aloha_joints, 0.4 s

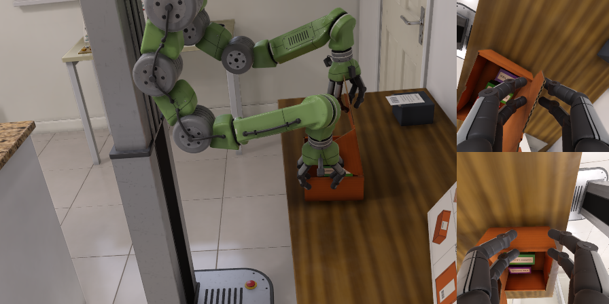R joints 4 -23 33 93 152 128 -42, 389 -145 84, 2 30 -96, -100 7 0, 49, tips 18 -33 147, 18 33 147, -18 33 147, -18 -32 147. L joints -10 -12 55 69 129 134 -13, 502 131 174, 10 0 -99, 88 46 9, 21, tips 19 19 147, 18 -18 146, -18 -18 147, -18 18 146. Torso joints 821. Base. Camera 277 -1321 849, -9 87 -49, 99 5 -11
[-0.166, -0.213, 0.965, 1.196, 2.255, 2.343, -0.233, 0.16, 0.019, 0.019, 0.147, 0.018, -0.018, 0.146, -0.018, -0.018, 0.147, -0.018, 0.018, 0.146, 0.070, -0.395, 0.568, 1.618, 2.654, 2.230, -0.729, 0.39, 0.018, -0.033, 0.147, 0.018, 0.033, 0.147, -0.018, 0.033, 0.147, -0.018, -0.032, 0.147, 0.821, 0.000, 0.000, 0.000]

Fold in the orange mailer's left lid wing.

[-0.175, -0.220, 0.932, 1.256, 2.227, 2.384, 0.035, 0.16, 0.019, 0.018, 0.147, 0.018, -0.018, 0.146, -0.018, -0.018, 0.146, -0.018, 0.018, 0.146, 0.057, -0.390, 0.549, 1.610, 2.656, 2.194, -0.702, 0.39, 0.018, -0.032, 0.147, 0.018, 0.033, 0.147, -0.018, 0.031, 0.148, -0.018, -0.037, 0.148, 0.821, 0.000, 0.000, 0.000]
